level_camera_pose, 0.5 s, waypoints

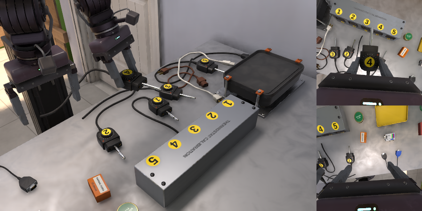R -246 415 531, 0 100 0, -77 0 -64, 110. L -99 452 694, 30 94 -18, -51 0 -86, 54. Camera 645, -2 62 78, 100 4 0
R438604383500600500423500436110 L475613423530594482449500414054

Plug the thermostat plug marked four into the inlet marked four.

R439604383500600500423500436110 L481649416524594475429500430045
